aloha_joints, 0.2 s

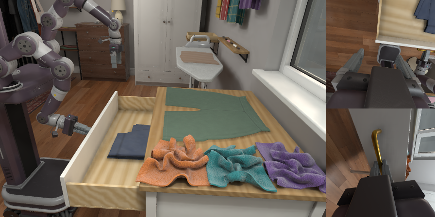R joints -15 57 62 93 13 -103 -83, 404 -146 64, 95 3 -32, 32 1 95, 12. L joints 6 17 13 95 0 55 -6, 455 230 321, 0 0 -100, 0 -100 0, 94. Torso joints 640. Base. Camera 856 -1096 680, -7 90 -43, 99 10 3
[0.102, 0.301, 0.235, 1.655, 0.000, 0.952, -0.102, 1.00, -0.261, 0.997, 1.091, 1.624, 0.224, -1.806, -1.448, 0.13, 0.640, 0.000, 0.000, 0.000]

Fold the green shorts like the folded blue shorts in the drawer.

[0.101, 0.304, 0.234, 1.652, 0.000, 0.953, -0.101, 1.00, -0.250, 0.999, 1.079, 1.613, 0.214, -1.792, -1.437, 0.00, 0.640, 0.002, 0.001, 0.000]
